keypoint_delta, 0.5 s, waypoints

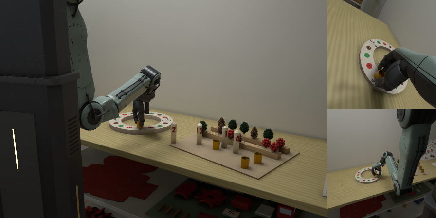R -103 449 1424, 1 100 1, -27 0 96, 32, tips 20 30 148, 31 82 150, 8 81 150, -13 49 80. Base. Camera 506, 0 26 96, 100 -1 0

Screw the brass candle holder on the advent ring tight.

R502500501521499522475500475t500504500i500495500m500497500r500499500 B500500500
